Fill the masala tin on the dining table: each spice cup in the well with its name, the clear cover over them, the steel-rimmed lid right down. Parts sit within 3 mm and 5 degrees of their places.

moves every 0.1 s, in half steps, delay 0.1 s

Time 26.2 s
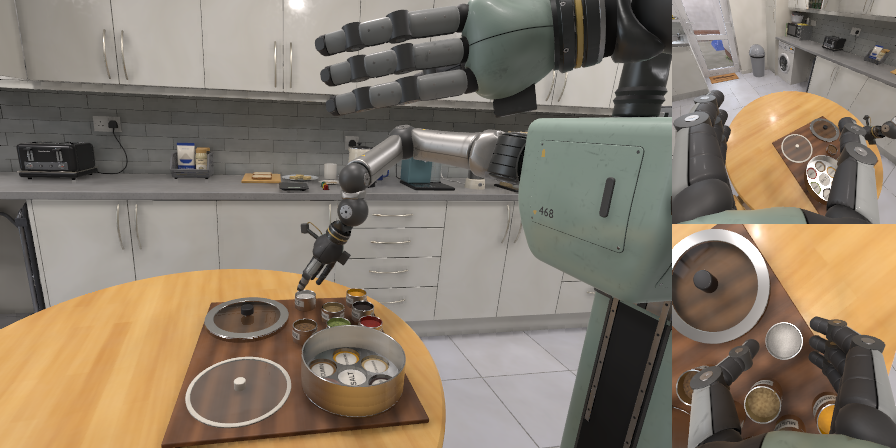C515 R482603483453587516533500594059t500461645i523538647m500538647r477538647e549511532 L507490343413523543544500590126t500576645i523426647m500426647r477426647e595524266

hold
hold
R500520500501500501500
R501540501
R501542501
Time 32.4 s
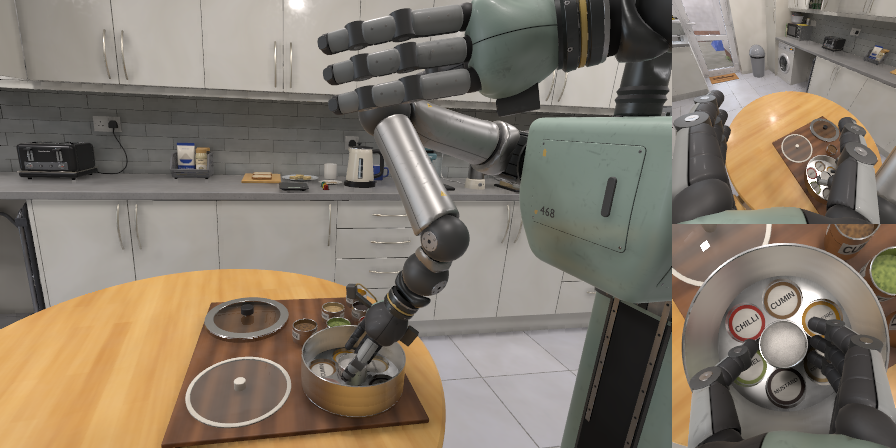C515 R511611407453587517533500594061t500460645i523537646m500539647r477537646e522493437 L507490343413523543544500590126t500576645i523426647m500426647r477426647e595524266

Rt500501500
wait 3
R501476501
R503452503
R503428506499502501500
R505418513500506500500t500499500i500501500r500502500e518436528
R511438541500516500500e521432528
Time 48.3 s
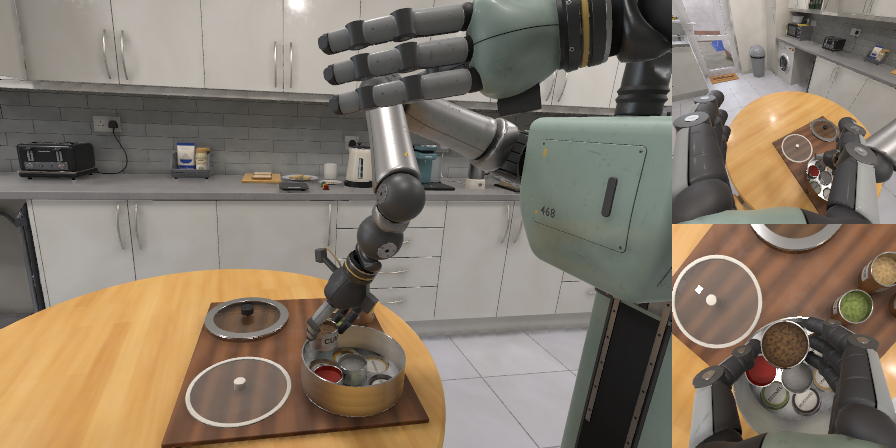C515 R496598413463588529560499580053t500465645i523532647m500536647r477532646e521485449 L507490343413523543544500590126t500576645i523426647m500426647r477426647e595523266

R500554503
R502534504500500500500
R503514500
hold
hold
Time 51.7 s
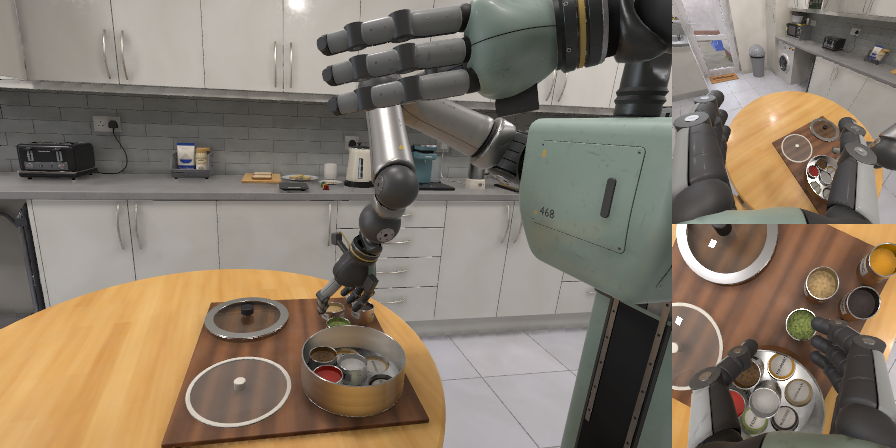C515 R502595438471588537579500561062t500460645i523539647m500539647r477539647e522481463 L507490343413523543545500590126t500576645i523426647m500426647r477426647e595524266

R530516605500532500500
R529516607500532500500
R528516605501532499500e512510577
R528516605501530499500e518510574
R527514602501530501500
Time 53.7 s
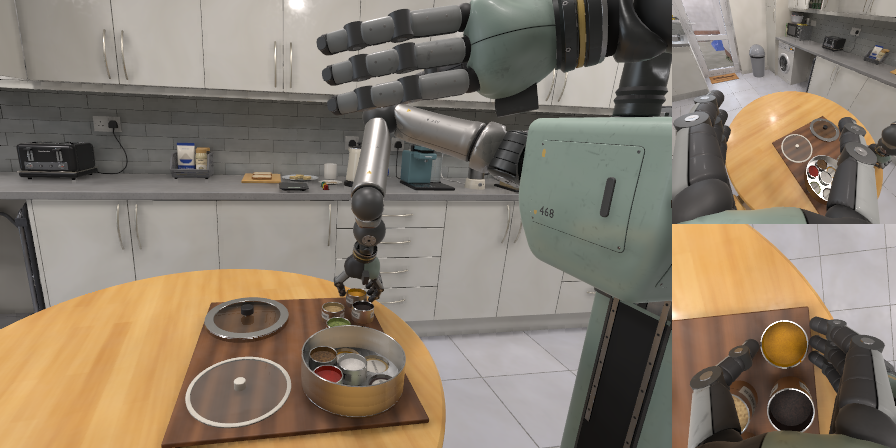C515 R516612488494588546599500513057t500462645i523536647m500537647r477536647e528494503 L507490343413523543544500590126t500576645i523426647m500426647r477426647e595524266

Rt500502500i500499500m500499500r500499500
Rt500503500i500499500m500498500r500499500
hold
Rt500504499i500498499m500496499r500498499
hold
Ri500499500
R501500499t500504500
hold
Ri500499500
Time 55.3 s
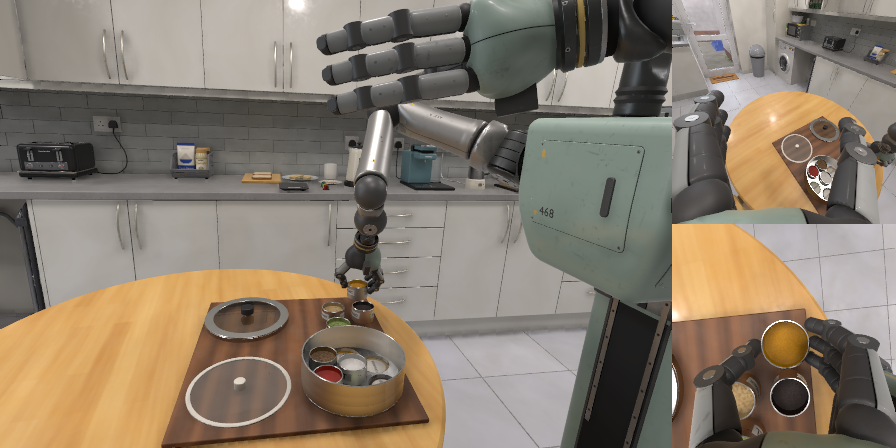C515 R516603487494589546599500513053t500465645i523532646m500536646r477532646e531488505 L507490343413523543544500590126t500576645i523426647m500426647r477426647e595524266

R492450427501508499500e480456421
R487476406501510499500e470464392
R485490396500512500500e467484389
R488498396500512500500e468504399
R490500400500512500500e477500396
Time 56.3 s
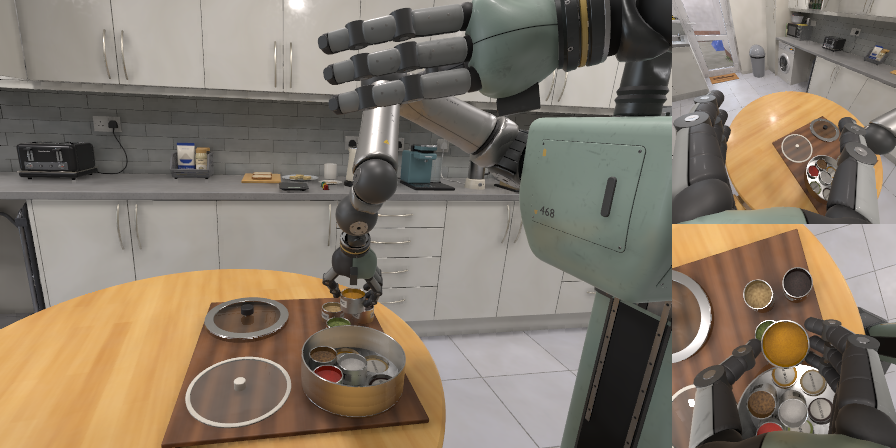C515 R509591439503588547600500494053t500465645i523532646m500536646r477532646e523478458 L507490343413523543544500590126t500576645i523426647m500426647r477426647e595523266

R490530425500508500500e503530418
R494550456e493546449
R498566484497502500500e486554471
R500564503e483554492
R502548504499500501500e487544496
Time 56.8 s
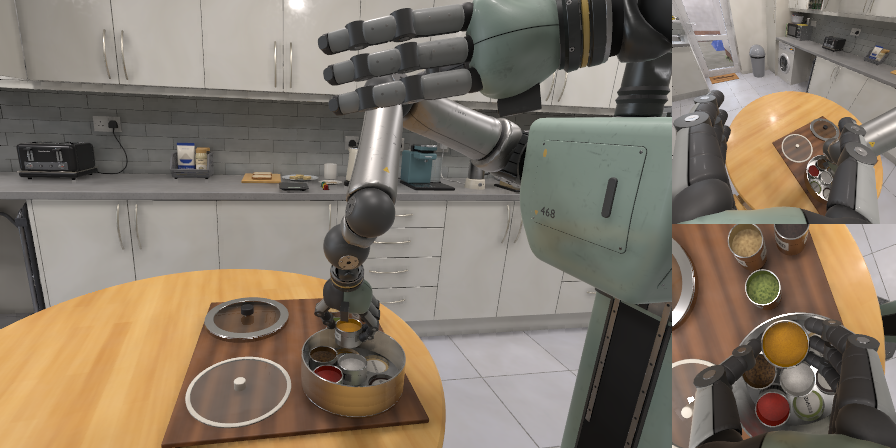C515 R507604422506588547599499487053t500465645i523532646m500536646r477532646e522490440 L507490343413523543544500590126t500576645i523426647m500426647r477426647e595523266

R503524503
hold
R501498501
hold
hold
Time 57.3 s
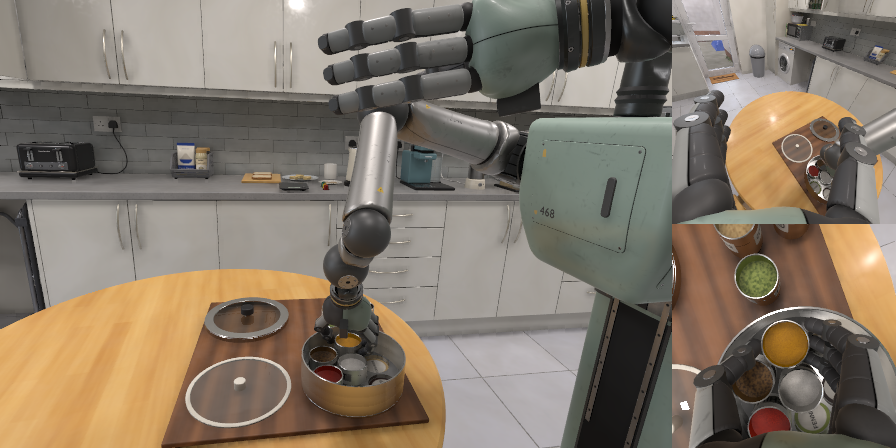C515 R507609422506588547599500488053t500465645i523532646m500536646r477532646e521493440 L507490343413523543544500590126t500576645i523426647m500426647r477426647e595524266

hold
hold
R500498503
hold
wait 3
R501502501
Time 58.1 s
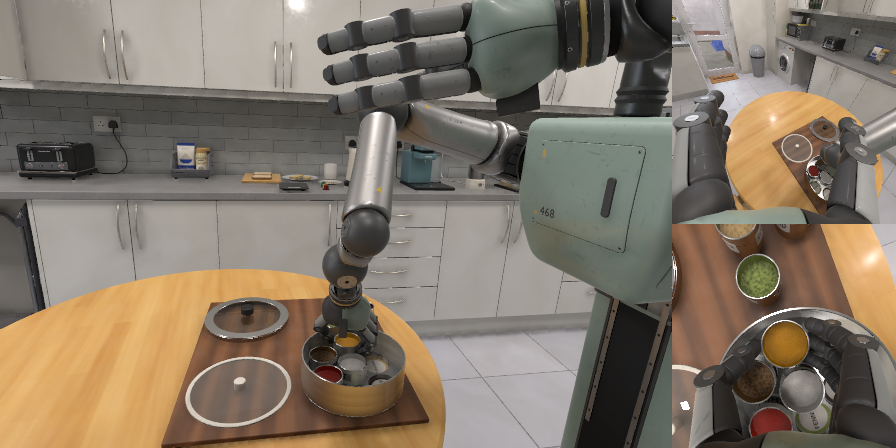C515 R507609422506588547599500488053t500465645i523532646m500536646r477532646e521493440 L507490343413523543544500590126t500576645i523426647m500426647r477426647e595524266

R501506501
R503510503t500502499m500496500
R503508503t500501500m500499500
R501504501t500499500m500501500
Ri500501500r500501500
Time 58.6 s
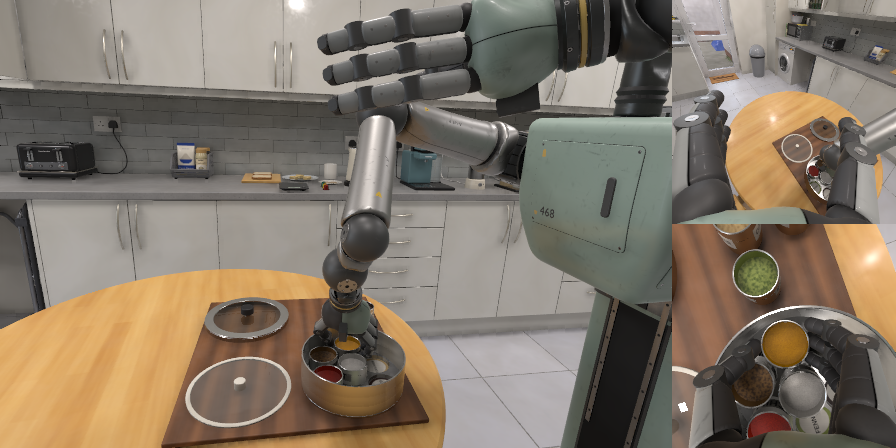C515 R507611422506588547599500488054t500465645i523532646m500537647r477532646e521494439 L507490343413523543544500590126t500576645i523426647m500426647r477426647e595524266

Rt500499500i500502500m500501500r500502500
Rt500499500m500501500
Rt500497500i500503500m500503500r500503500
R502494504i500503500r500503500
R502474504i500504500m500501500r500503500
R501448501m500499500
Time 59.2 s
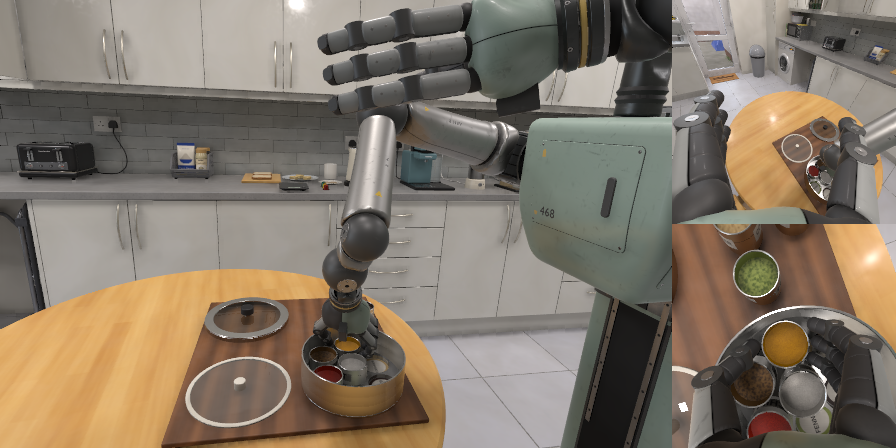C515 R507610423506588547599500488060t500462645i523535646m500540647r477535646e521494440 L507490343413523543544500590126t500576645i523426647m500426647r477426647e595524266

R502420504500504500500m500498500
R500408511500510500500t500498500i500502500m500499500r500502500
R497436524500520500500
R494476536501532499500r500502501e502484521
R490498540500538497500e499492518
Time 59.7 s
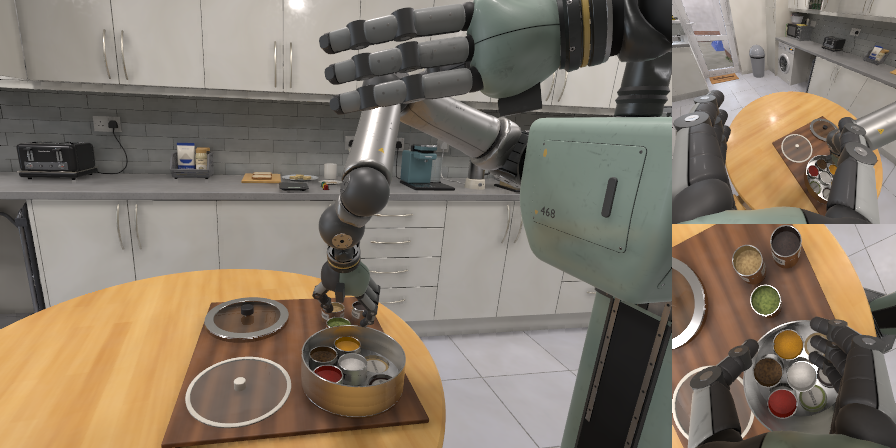C515 R507592426511588546597500477061t500460645i523538646m500539647r477537646e523483446 L508490343413523543544500590126t500576645i523426647m500426647r477426647e595524266

R491506538500538500500e494504527
R493508540500538500500
R494508541500538500500
R494508541500538500500
R493510540500536500500
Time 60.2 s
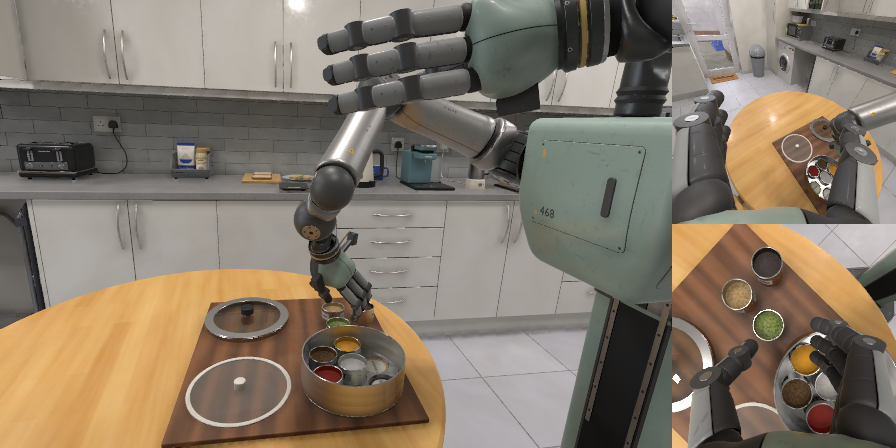C515 R504594436527588539583500444061t500460645i523538646m500539647r477539647e521484455 L507490343413523543544500590126t500576645i523426647m500426647r477426647e595524266

R493510540500536500500
R493508540500538500500
R494508541500538500500
R494508541500538500500
R494508541499538501500
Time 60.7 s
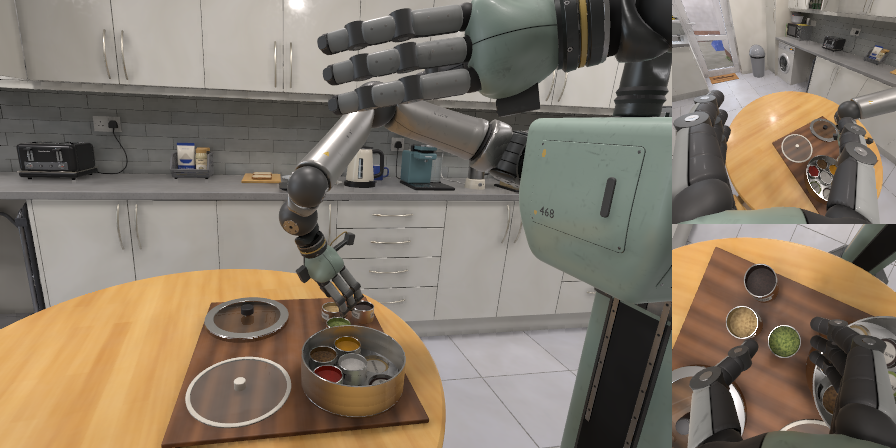C515 R502597446539588527558500418061t500460645i523538646m500539647r477539647e519489468 L507490343413523543544500590126t500576645i523426647m500426647r477426647e595524266

R494508538499536501500
R493510540500536500500e503514538
R493510540500538500500
R496508540500538500500
R496508540500538500500
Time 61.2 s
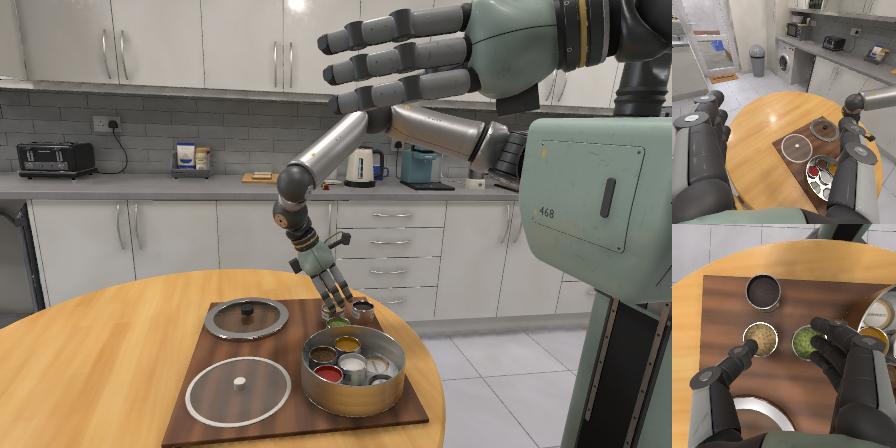C515 R500599456545588512525500403061t500460645i523538646m500539647r477539647e520493482 L507490343413523543544500590126t500576645i523426647m500426647r477426647e595524266

R496508540500536500500
R496506537500534500500
R497506530500528500500
R498504520500520500500
R499500510
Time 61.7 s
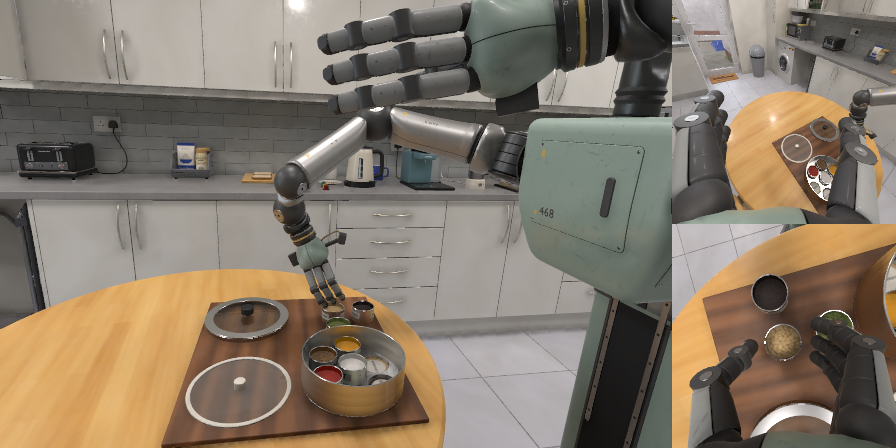C515 R499602466547588498495500400061t500460645i523538646m500539647r477539647e523497495 L507490343413523543544500590126t500576645i523426647m500426647r477426647e595524266

hold
hold
hold
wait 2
R503498500
R504498498
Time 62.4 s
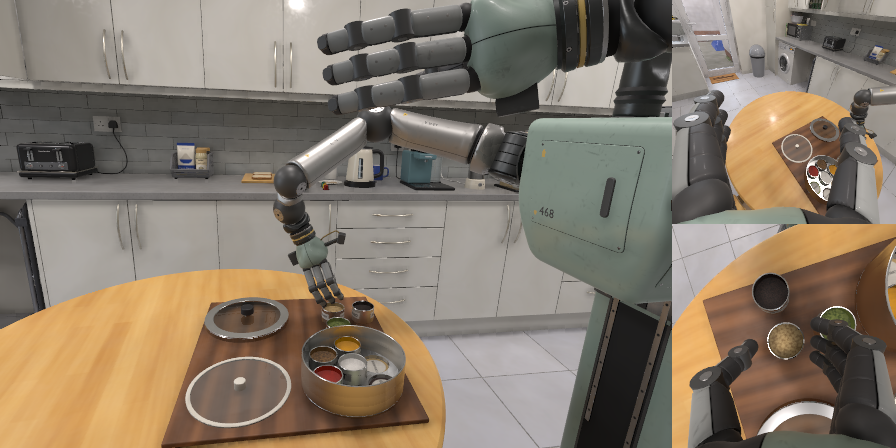C515 R499602466547588497493500400061t500460645i523538646m500539647r477539647e524498496 L507490343413523543544500590126t500576645i523426647m500426647r477426647e595524266

hold
hold
hold
R501522499500502500500
R501544499
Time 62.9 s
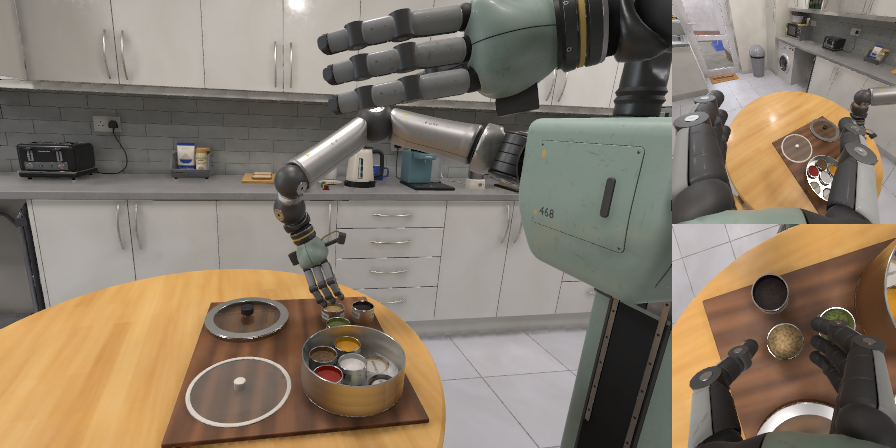C515 R499602466547588497493500400061t500460645i523538646m500539647r477539647e524498496 L507490343413523543544500590126t500576645i523426647m500426647r477426647e595524266

R503546500
R501536501500500503500t500502500i500498500m500498500r500498500
R503522500t500505500i500495501m500495500r500495500
R504510501
R501502501t500505500i500496500m500495500r500495500
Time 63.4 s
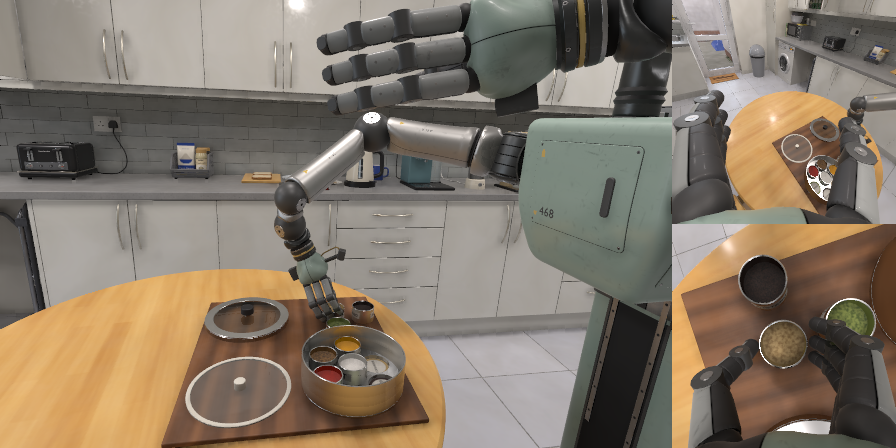C515 R499612466546588496492500400056t500462645i523535647m500536647r477536647e522504495 L507490343413523543544500590126t500576645i523426647m500426647r477426647e595524266

R501500501i500498500m500498500r500498500
Rt500504499r500498499
Rt500504499i500498499m500497499r500498499
R503494500
R503476500i500498500m500496500
R503452500e504470498
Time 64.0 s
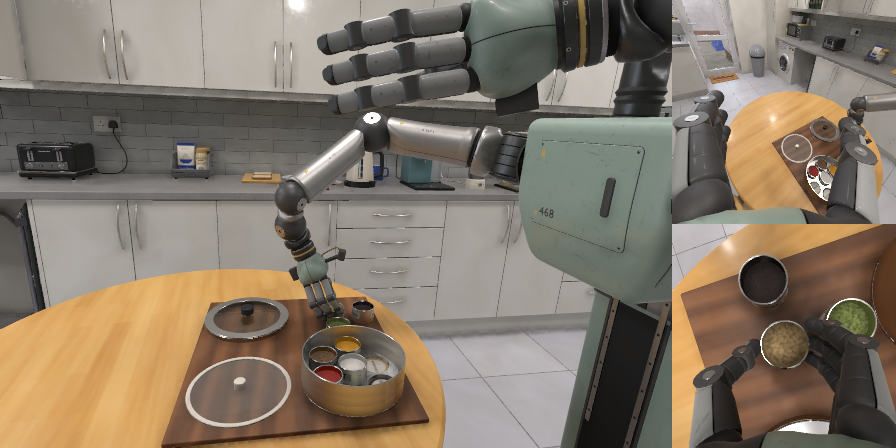C515 R499612466546589496492500400052t500465645i523531646m500535646r477532646e522504496 L507490343413523543544500590126t500576645i523426647m500426647r477426647e595524266

R504426496m500495500e508450497
R508412488500496500500t500503500r500499500e510448495
R520424461499488499500e505458486
R533446432499480499500
R542472414501476499500
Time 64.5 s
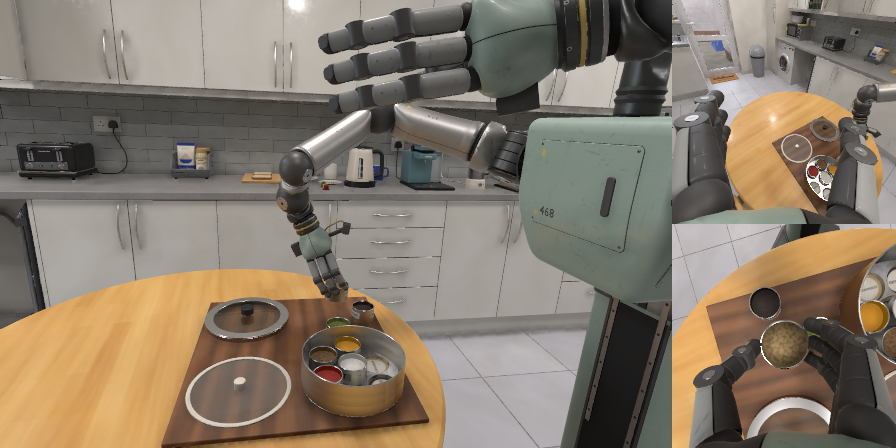C515 R502593460546589498498499400052t500465645i523530647m500535647r477531646e525493496 L507490343413523543544500590126t500576645i523426647m500426647r477426647e595524266

R546492406501474499500
R546500404501474499500
R546500406500474500500e482496428
R546498406499474499500e485494423
R545500408499474499500
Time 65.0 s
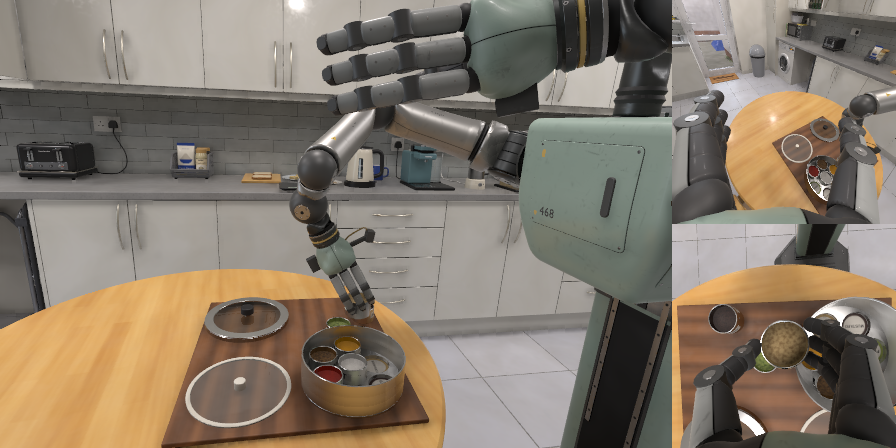C515 R513591435546588511523500403052t500465645i523530647m500535647r477531646e521490481 L507490343413523543544500590126t500576645i523426647m500426647r477426647e595524266

R543514417499476499500
R535532431500480500500
R521552460499490501500
R508566486497496500500
R501562501
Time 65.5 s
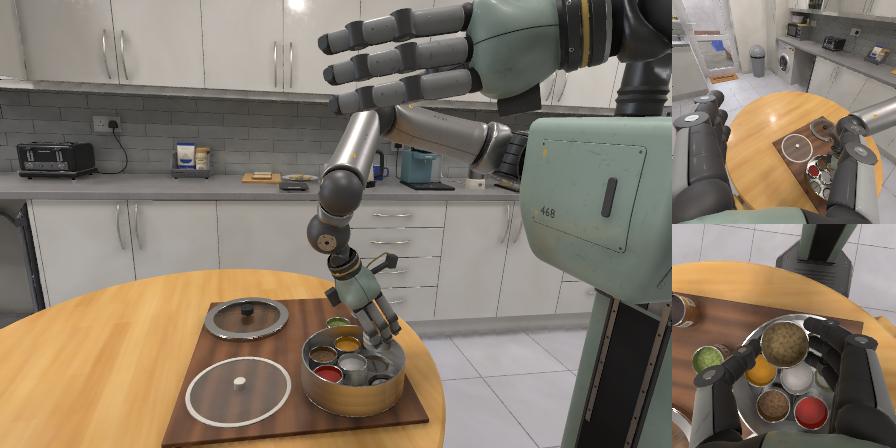C515 R522600417544588518538500408052t500465645i523530647m500535647r477531646e517494463 L507490343413523543544500590126t500576645i523426647m500426647r477426647e595524266

R500548503
R502526504
hold
hold
hold
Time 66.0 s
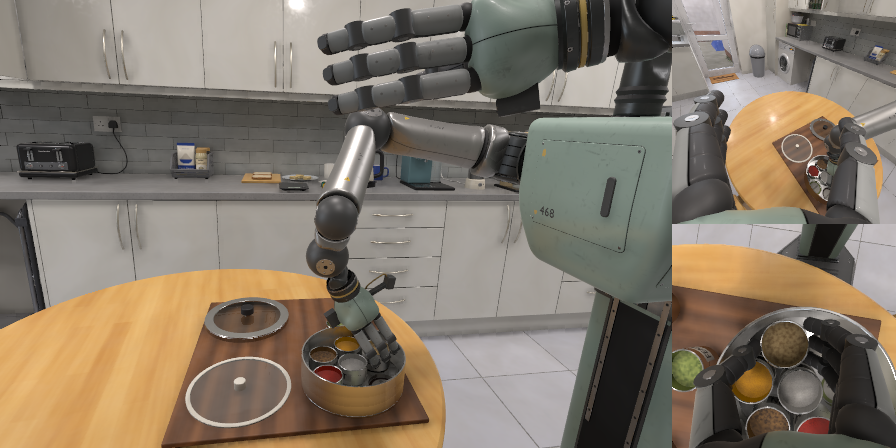C515 R522609417544588518539499408052t500465645i523530647m500535647r477531646e516502461 L507490343413523543544500590126t500576645i523426647m500426647r477426647e595524266

R501498501
hold
hold
R502500504
R500504506
R502510504e500504492
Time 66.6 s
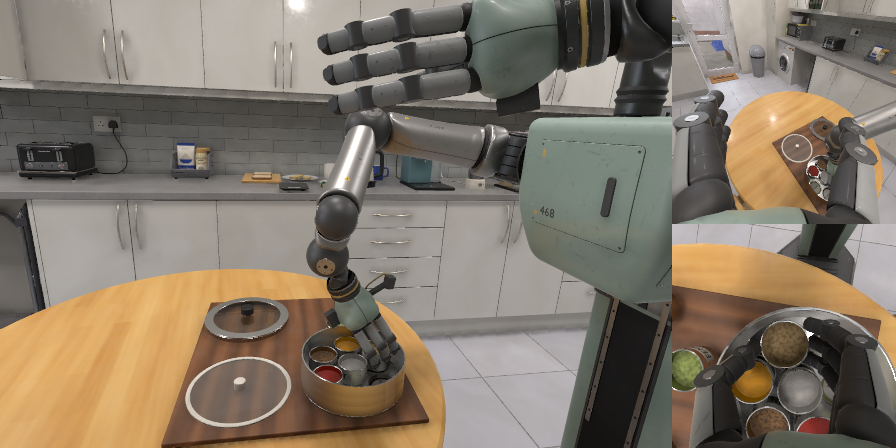C515 R521609417544588518539499408052t500465645i523530647m500535647r477531646e516502461 L507490343413523543544500590126t500576645i523426647m500426647r477426647e595524266

R500510503t500502500m500497500e500502492
R501506501t500501500m500501500
Rt500499500i500501500r500501500
Rm500501500
Rt500498500i500502500m500501500r500502500
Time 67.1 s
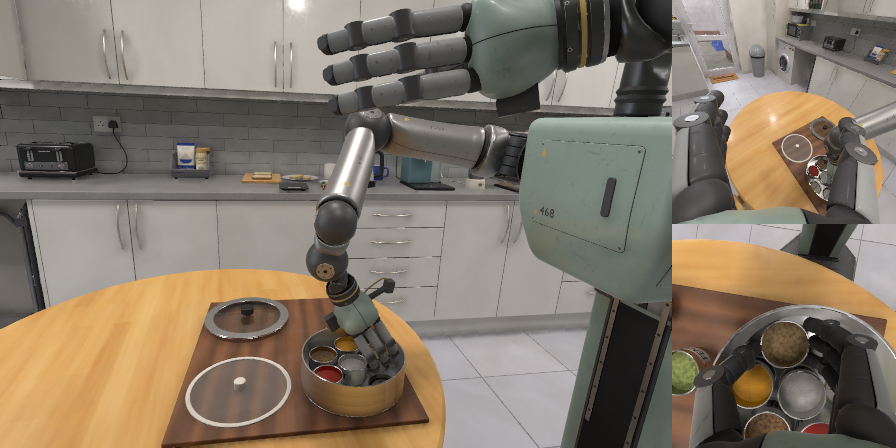C515 R521611417544588518539499408054t500465645i523531647m500536647r477531646e516502460 L507490343413523543544500590126t500576645i523426647m500426647r477426647e595524266

Rt500498500i500502500r500502500
Rt500496500i500504500m500503500r500504500
Rt500497500m500502500
Rt500498500i500505500m500501500r500504500
R502500504
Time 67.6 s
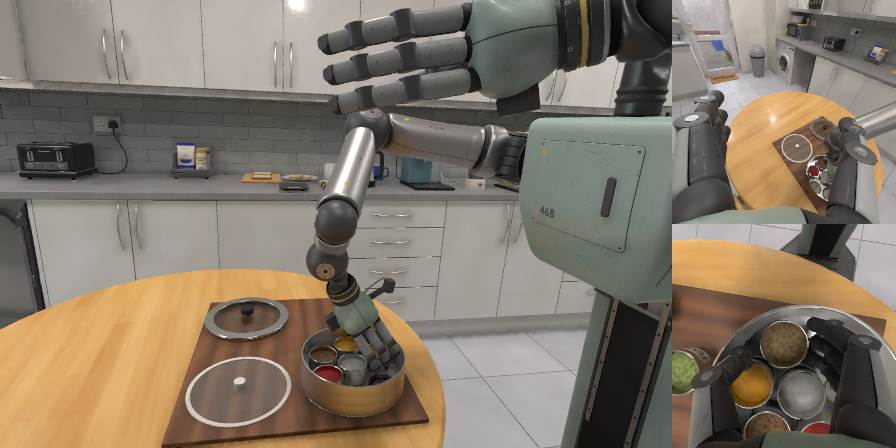C515 R521611417544588518539499408059t500461645i523535647m500538647r477535646e516502460 L507490343413523543544500590126t500576645i523426647m500426647r477426647e595524266

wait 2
Rr500501501
R500498503
R500494503
R501478501
R503456503
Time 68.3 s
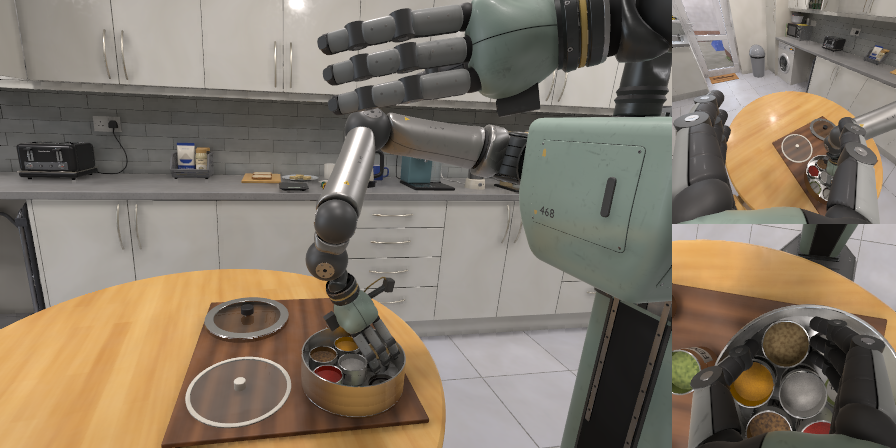C515 R521610418544588518539499408059t500461645i523537647m500538647r477538647e516502461 L507490343413523543544500590126t500576645i523426647m500426647r477426647e595524266

R503432506
R502418513500502500500t500498500i500502500m500501500r500501500
R500430541500506500500
R497454571500510500500e515466566
R496478592501514499500e517480579
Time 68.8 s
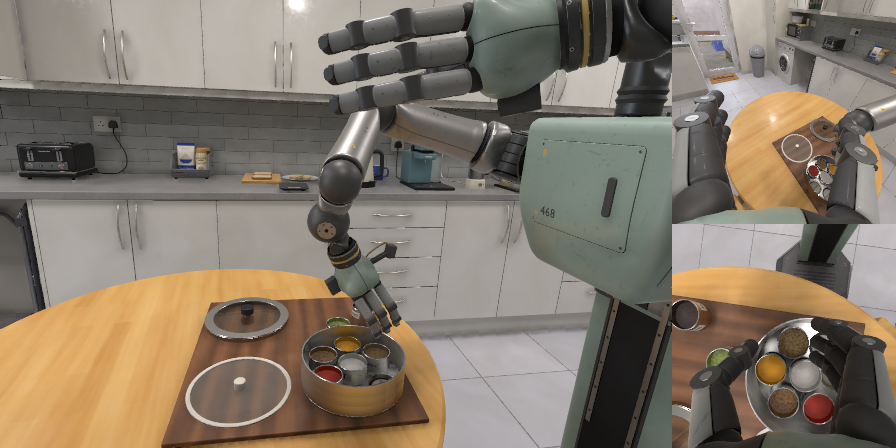C515 R521593423544588517536500407061t500460645i523539646m500539647r477538647e518492468 L507490343413523543544500590126t500576645i523426647m500426647r477426647e595524266

R495496599501514499500e517494582
R496504601500514500500e520502581
R496504598501514501500e524500577
R495506599501514501500
R495510599500514500500
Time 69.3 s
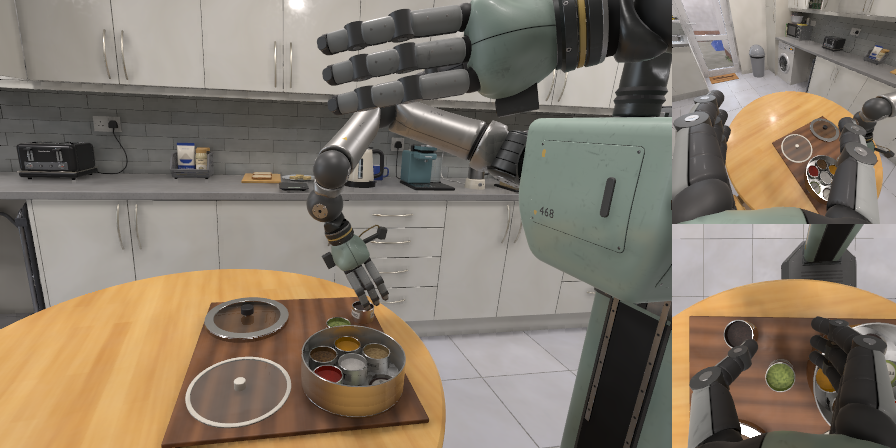C515 R519592449546588511523500403061t500460645i523539646m500539647r477538647e524489491 L507490343413523543544500590126t500576645i523426647m500426647r477426647e595524266

R496522589500512500500
R495534578501512501500
R497540550
R502538524501504499500
R500520506e493504490
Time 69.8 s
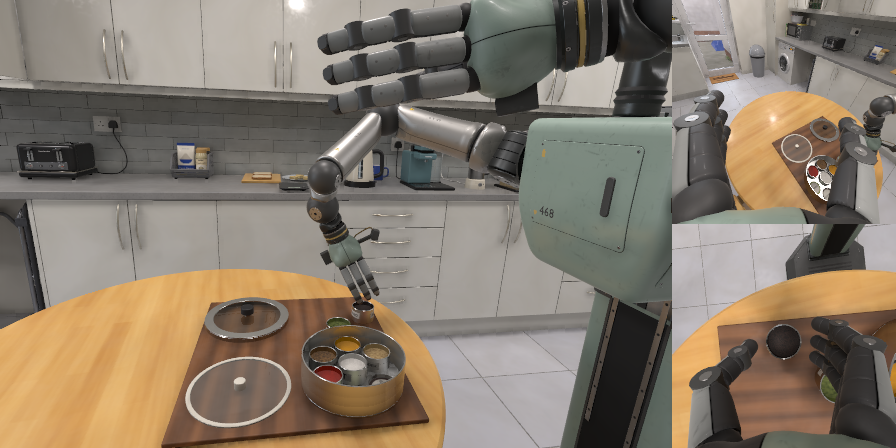C515 R518601469546588506514500401062t500460645i523539646m500539647r477538647e530494507 L507490344413523543544500590126t500576645i523426647m500426647r477426647e595524266

R501506501e496498493
hold
hold
hold
hold
R501498499
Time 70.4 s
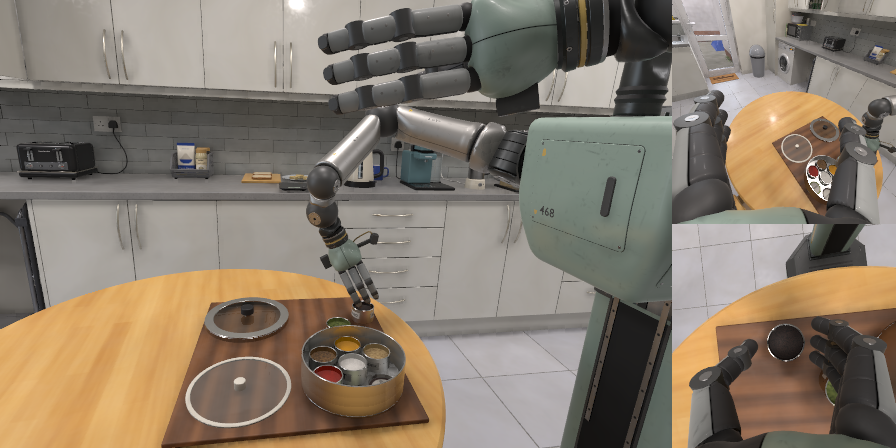C515 R518602469547588506513500401062t500460645i523539646m500539647r477538647e530495506 L507490343413523543544500590126t500576645i523426647m500426647r477426647e595524266

R501498496
hold
hold
hold
R503520503499498501500
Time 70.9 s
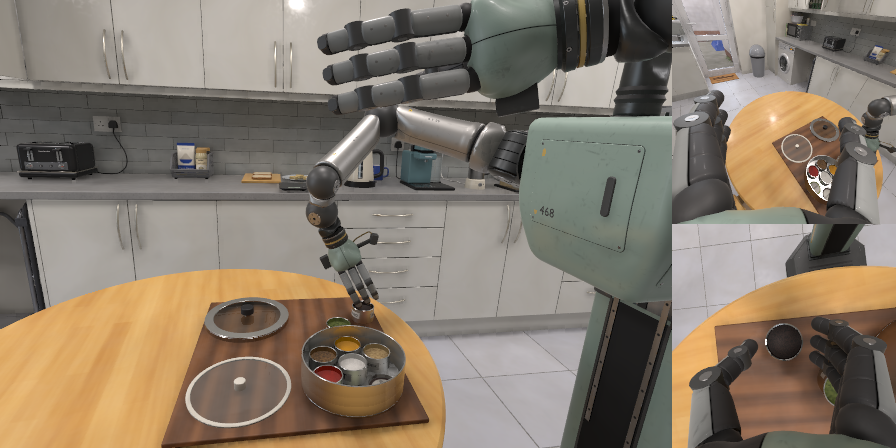C515 R518602469547588507513500401062t500460645i523539646m500539647r477538647e529495506 L507490343413523543544500590126t500576645i523426647m500426647r477426647e595524266

R503540503
R503544503
R499534501t500502500i500498500m500498500r500498500
R501522501t500505500i500495500m500495500r500495500
R503510500
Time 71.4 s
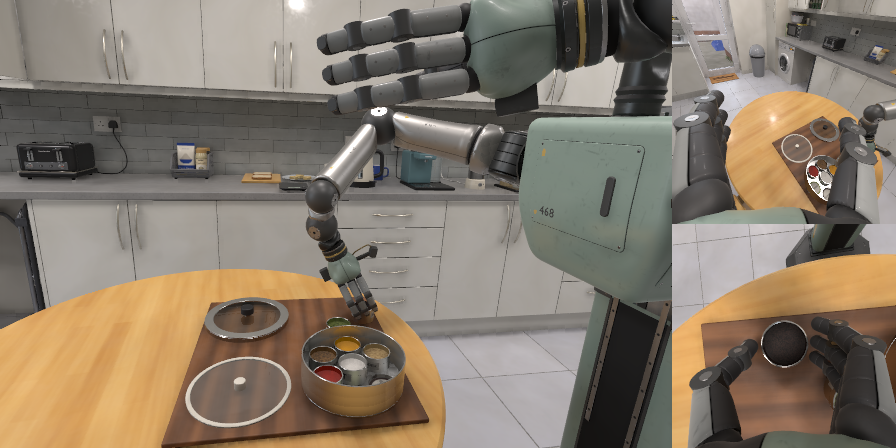C515 R518611469547588507514500401060t500460645i523538646m500538647r477538647e527500505 L507490343413523543544500590126t500576645i523426647m500426647r477426647e595524266

Rt500505500i500495500m500495500r500495500
Rt500502500i500499500m500499500r500499500
Rt500503499i500499500m500498499r500499499
hold
R501496501t500504499i500499499m500496499r500498499
R501476501i500499500r500499500
R503450500i500499500
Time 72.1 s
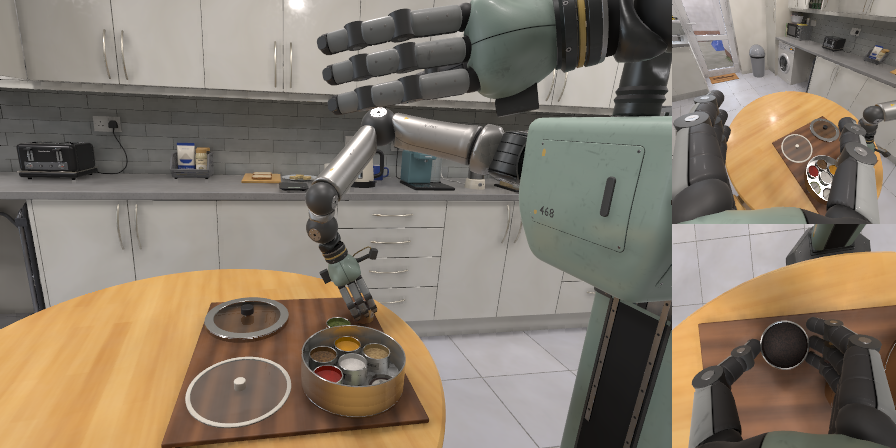C515 R518612469546588506514500401054t500464645i523533646m500536647r477532646e527501505 L507490343413523543544500590126t500576645i523426647m500426647r477426647e595524266

R503422494500502500500t500503500
R504410484500506500500r500499500
R506424456500516500500m500495500
R510452425501526499500
R511478406501532499500
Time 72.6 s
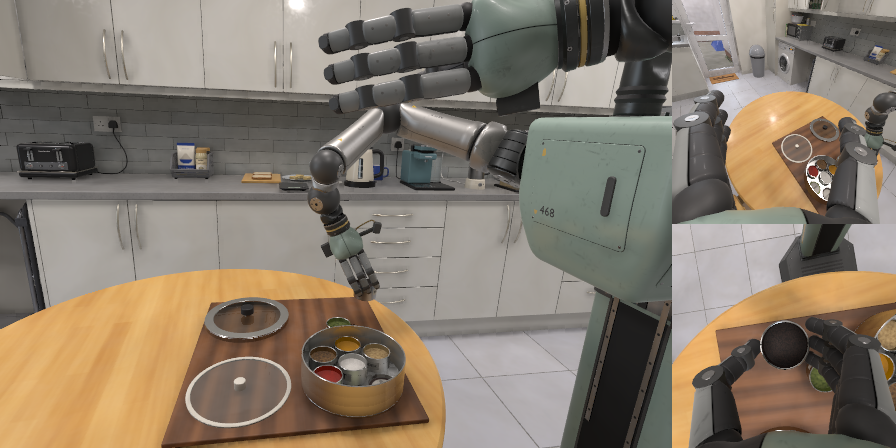C515 R519593462546589502505500400054t500464645i523533646m500536647r477531646e531493508 L507490343413523543544500590126t500576645i523426647m500426647r477426647e595524266

R511492398500536500500
R512498396499536499500e481518474
R512498396499536499500e481518474
R511498398499536499500e481520474
R511498398499536501500e482520475
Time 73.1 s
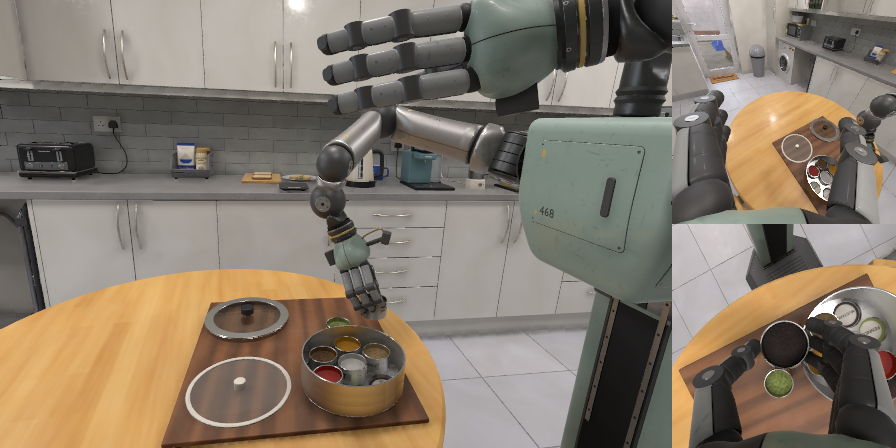C515 R521591434545588488473501404054t500464645i523533646m500536647r477531646e527496502 L507490343413523543544500590126t500576645i523426647m500426647r477426647e595524266

R511498398499536501500
R511502401499536499500
R511514409499534499500
R510530422499530501500
R506550453499518501500e485536475
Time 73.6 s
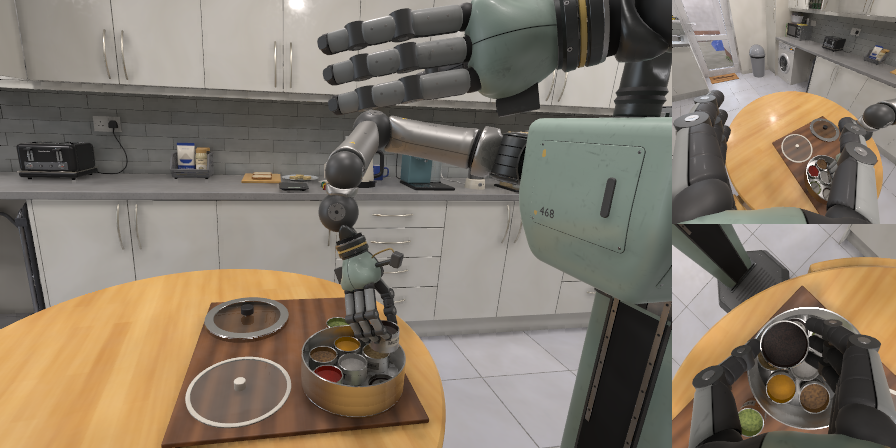C515 R524594407539588475444501417054t500464645i523533646m500536647r477531646e521503493 L507490343413523543544500590126t500576645i523426647m500426647r477426647e595524266

R502566483e488534481
R501564499
R501548501
R502526504
R502508504
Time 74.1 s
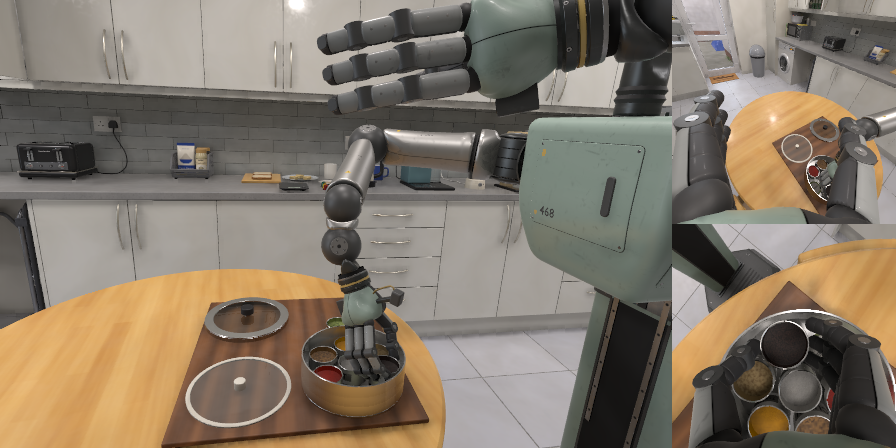C515 R524608402538588472440501420054t500464645i523533646m500536647r477531646e519512488 L507490343413523543544500590126t500576645i523426647m500426647r477426647e595524266

hold
R501498501
hold
R501500501
R503502503
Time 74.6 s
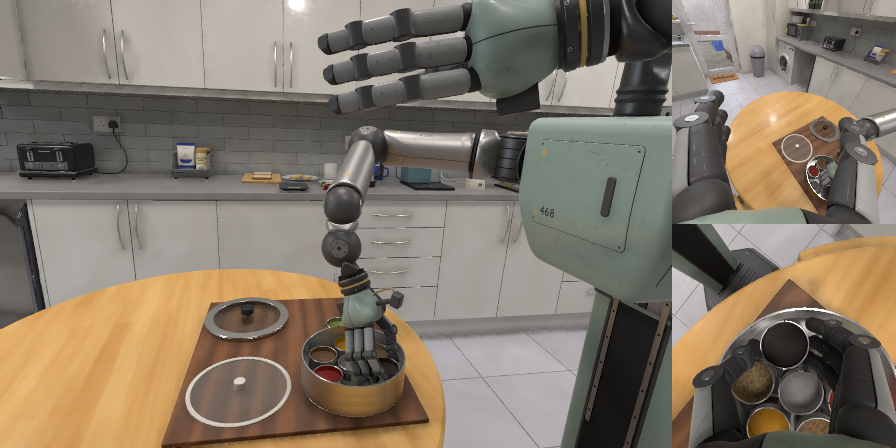C515 R524609402537589472440500420054t500464645i523533646m500536647r477531646e519513488 L507490343413523543544500590126t500576645i523426647m500426647r477426647e595524266

R503508503
R503512503m500496499
R503510503t500501500m500499500
Rt500499500m500501500
Ri500501500r500501500
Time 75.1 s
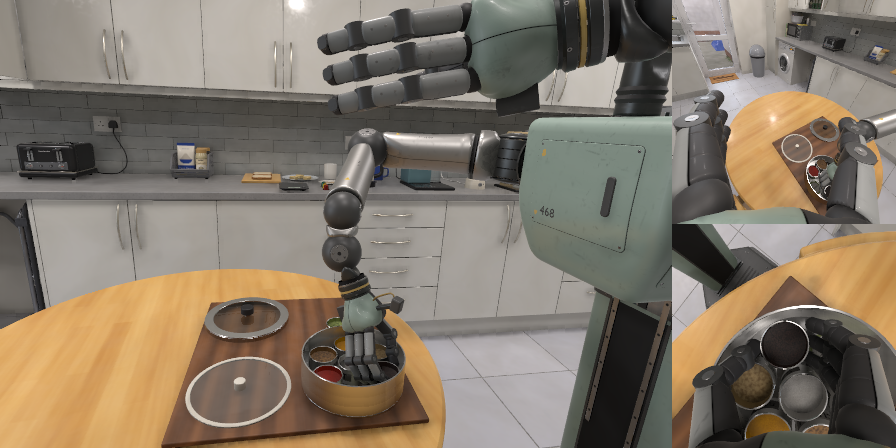C515 R524611403537589472440500420054t500464645i523533646m500536647r477531646e519514488 L507490343413523543544500590126t500576645i523426647m500426647r477426647e595524266

Rt500499500i500502500m500501500r500502500
Rt500498500m500501500
Rt500497500i500503500m500502500r500503500
Rm500502500
Rt500499500i500503500m500501500r500504500
hold
Rm500499499
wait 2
R503482503
R503462503
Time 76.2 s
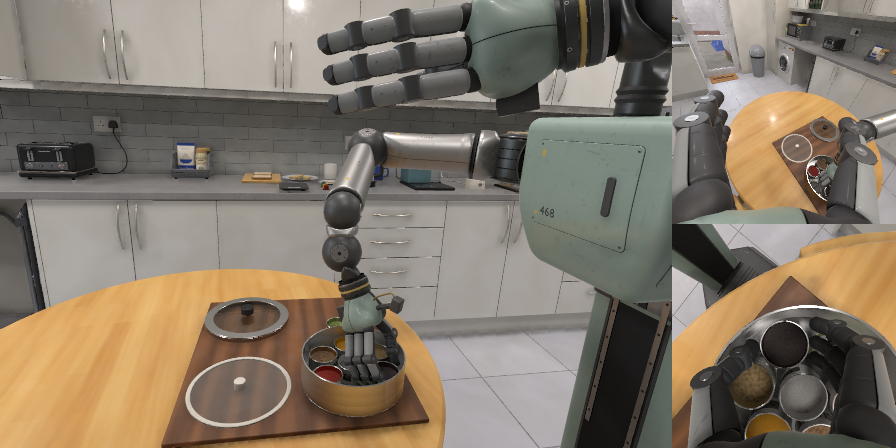C515 R524611403537589472440500420058t500461645i523537646m500537646r477537646e519514488 L507490343413523543544500590126t500576645i523426647m500426647r477426647e595524266

R501444501
R501438501e504466507
R501446501e503468508
R501460501e503478503
R501478501e500488503
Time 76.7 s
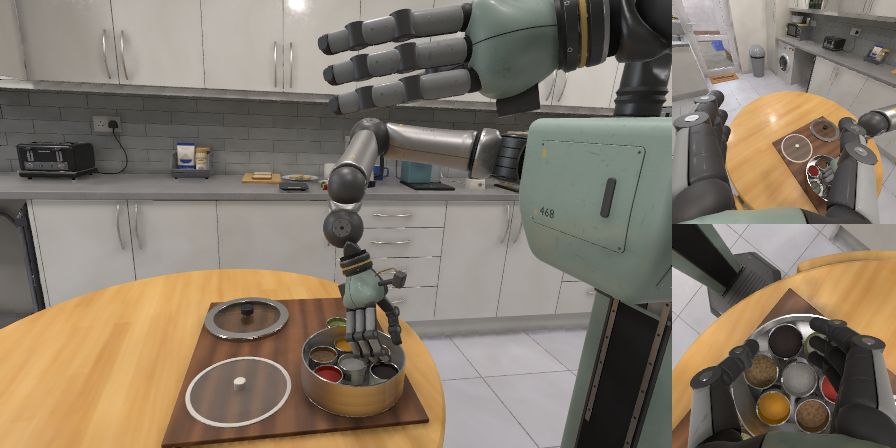C515 R524598403537589472440500420059t500461645i523537646m500537646r477537646e520507491 L507490343413523543544500590126t500576645i523426647m500426647r477426647e595524266

hold
hold
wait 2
Rr500501501
Rt500494502i500506502m500506502r500511502
Rt500485503i500517503m500516503r500529501
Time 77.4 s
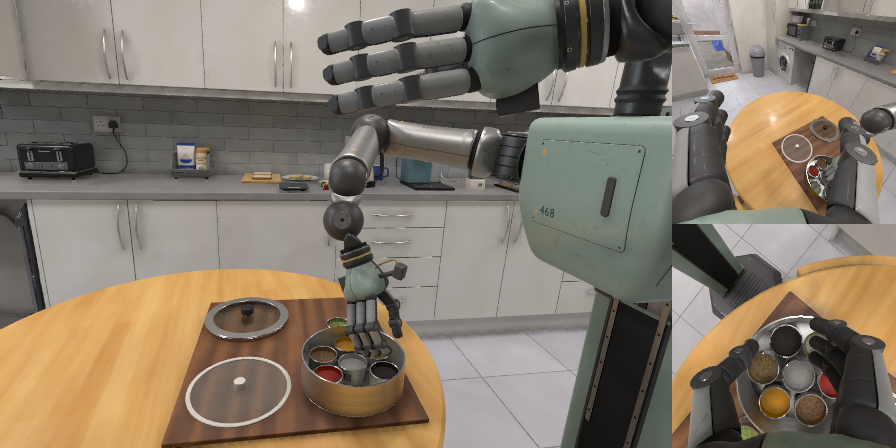C515 R524596403537589472440500420059t500461645i523537646m500537646r477538647e520506491 L507490343413523543544500590126t500576645i523426647m500426647r477426647e595524266

Rt500471502i500529502m500529502r500547493
Rt500472500i500528499m500528499r500544488
Rt500476497i500520497m500520497r500532486
Rt500487497r500517490
Rr500511492
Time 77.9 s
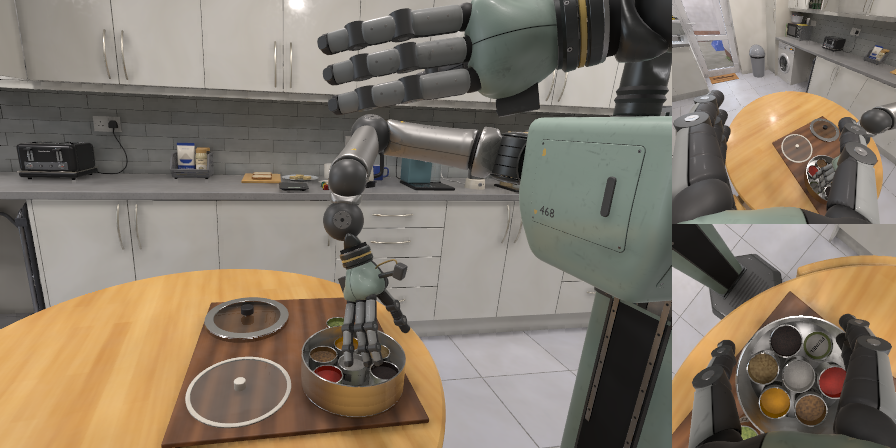C515 R524596403537589472440500420125t500428647i523571648m500571647r477593637e520506491 L507490343413523543544500590126t500576645i523426647m500426647r477426647e595524266

Rr500508494
Rt500500499i500499500m500499500
R499500507500492500500t500505500i500495500m500495500
R495500514499484501500t500508500i500492500m500492500
R491498519499476501500t500510500i500490500m500490500
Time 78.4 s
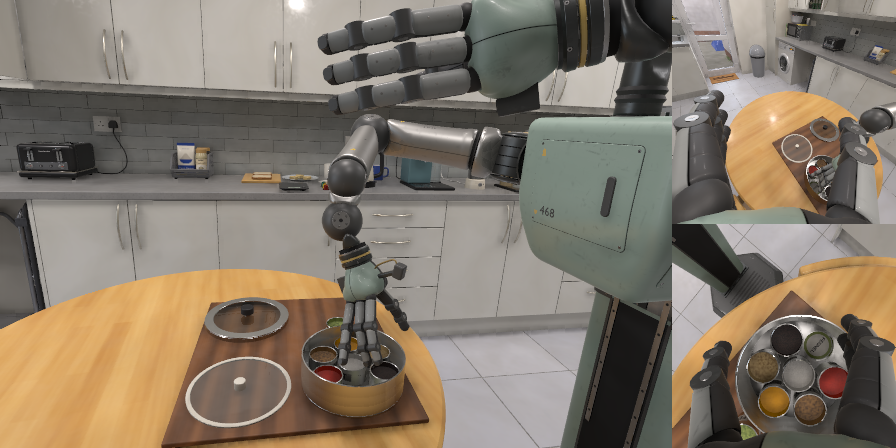C515 R524596404538589473443500418123t500428646i523570647m500569647r477603629e520505491 L507490343413523543544500590126t500576645i523426647m500426647r477426647e595524266

R491498522499470501500t500510499i500490499m500490499
R489498523500466503500t500508499i500490499m500490499
R489500523500464503500t500506500i500490500m500490500
R488498524499464504500t500506500i500490500m500489500
R490500526500464503500t500507499i500489500m500489500e496476469
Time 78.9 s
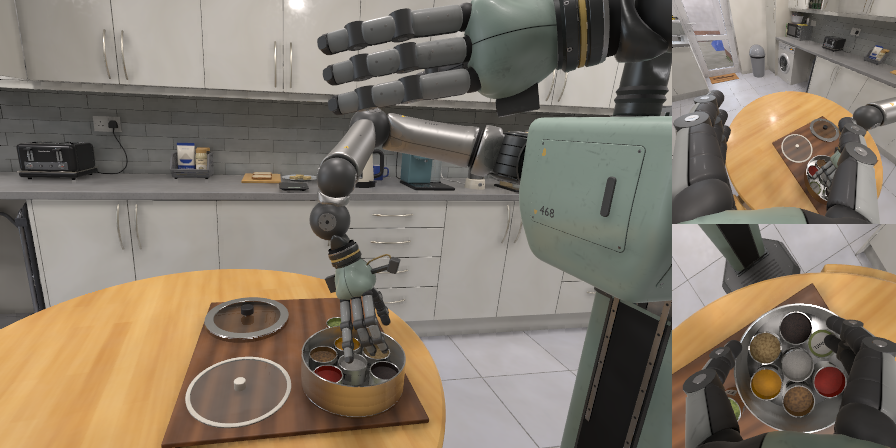C515 R521596410543589485470498405095t500440645i523554647m500553647r477603629e519501485 L507490343413523543544500590126t500576645i523426647m500426647r477426647e595524266

R490500526500464503500t500508499i500488500m500488500e497474465
R488500524499464501500t500508499i500495500m500495500e497476465
R488498524499464501500t500509500i500495500m500495500
R488498524499464504500t500509500i500496500m500497500
R491500524499464504500t500506500i500499500m500499500
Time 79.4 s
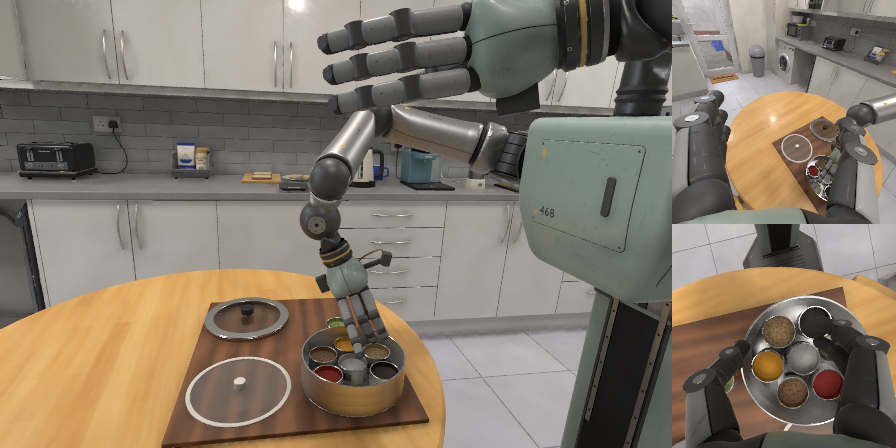C515 R517596416544590498503497400073t500451645i523542647m500541646r477603629e519495478 L507490343413523543544500590126t500576645i523426647m500426647r477426647e595524266

R490500526500464503500t500505500i500493499m500493499r500499501
R490500526500464503500t500499500i500499500m500499500r500499500
R491498524500466503500t500501500
R490500526500466503500t500501500i500501500m500501500r500500499
R490500526499464504500t500511499i500492499m500492499r500501499
